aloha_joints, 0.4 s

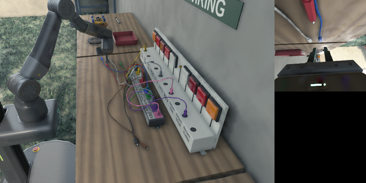R joints -36 48 72 65 52 78, 486 479 839, -13 79 -60, -99 -16 0, 25. Torso joints 343. Base. Camera 407 -982 1520, 19 79 -58, 97 -23 0
[-0.637, 0.839, 1.255, 1.134, 0.906, 1.361, 0.23, 0.343, 0.000, 0.000, 0.000]

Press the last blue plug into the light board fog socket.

[-0.649, 0.851, 1.270, 1.204, 0.858, 1.322, 0.23, 0.343, 0.000, 0.000, 0.000]
